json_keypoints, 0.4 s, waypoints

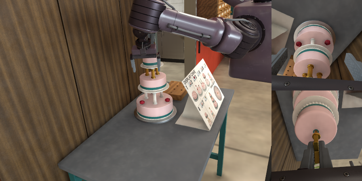R 591 -16 429, -4 25 -97, -98 -19 -1, 8. L 500 156 357, 13 -23 -97, 86 50 0, 110. Base. Camera -124 955 696, 61 -68 -40, -77 -63 -10
{"right": {"points": [596.4, -46.4, 545.4, 604.7, -13.3, 429.5, 577.5, -18.6, 429.4]}, "left": {"points": [484.1, 183.2, 473.3, 555.6, 188.5, 357.3, 443.7, 123.4, 357.6]}, "base": [0.0, 0.0, 0.000]}

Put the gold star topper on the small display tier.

{"right": {"points": [596.1, -46.6, 527.4, 622.2, -10.1, 411.6, 559.6, -22.3, 411.3]}, "left": {"points": [484.2, 182.9, 473.3, 555.7, 188.4, 357.3, 443.8, 123.3, 357.5]}, "base": [0.0, -0.2, 0.000]}
